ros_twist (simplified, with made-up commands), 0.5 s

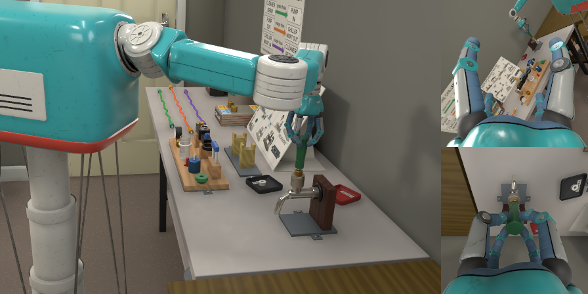R 206 -610 1136, 1 0 -100, 96 -29 1, 24, tips 0 -18 122, 19 0 122, 0 19 122, -18 0 122. L 438 186 1301, -18 -98 -7, -98 18 -4, 126, tips 0 73 123, 73 0 123, 0 -73 123, -73 0 123. Base. Camera -998 -710 1561, 90 24 -36, 27 -96 5

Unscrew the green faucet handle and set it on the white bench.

right_twist: {linear: {x: 0.000, y: 0.000, z: 0.004}, angular: {x: 0.00, y: 0.01, z: 0.04}}
right_gripper: {position: 0.009}
right_thumb: {thumb_x: 0.000, thumb_y: 0.000, thumb_z: 0.000}
right_index: {index_x: 0.000, index_y: 0.000, index_z: 0.000}
right_middle: {middle_x: 0.000, middle_y: 0.000, middle_z: 0.000}
right_ring: {ring_x: 0.000, ring_y: 0.000, ring_z: 0.000}
left_twist: {linear: {x: 0.000, y: 0.000, z: 0.000}, angular: {x: 0.00, y: 0.00, z: 0.00}}
left_gripper: {position: 0.126}
left_thumb: {thumb_x: 0.000, thumb_y: 0.000, thumb_z: 0.000}
left_index: {index_x: 0.000, index_y: 0.000, index_z: 0.000}
left_middle: {middle_x: 0.000, middle_y: 0.000, middle_z: 0.000}
left_ring: {ring_x: 0.000, ring_y: 0.000, ring_z: 0.000}
cmd_vel: {linear: {x: 0.000, y: 0.000}, angular: {z: 0.000}}
